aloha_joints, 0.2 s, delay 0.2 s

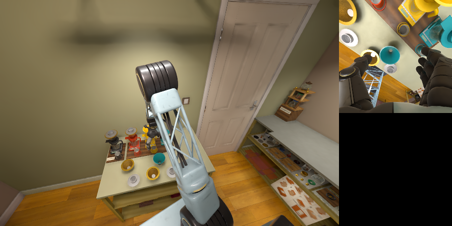R joints -8 33 -13 115 12 33 51, 655 -28 232, 2 -1 -100, 43 -90 1, 128, tips 0 -77 176, 30 75 178, 0 75 178, -30 75 178. Torso joints 631. Base. Camera 18 162 999, 73 -38 -58, -46 -89 0
[-0.135, 0.571, -0.220, 2.001, 0.208, 0.574, 0.899, 0.84, 0.000, -0.077, 0.176, 0.030, 0.075, 0.178, 0.000, 0.075, 0.178, -0.030, 0.075, 0.178, 0.631, 0.000, 0.000, 0.000]

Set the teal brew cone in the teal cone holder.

[-0.137, 0.639, -0.214, 2.150, 0.315, 0.371, 1.003, 0.84, 0.000, -0.076, 0.176, 0.030, 0.075, 0.178, 0.000, 0.075, 0.178, -0.030, 0.075, 0.178, 0.631, 0.000, 0.000, 0.000]
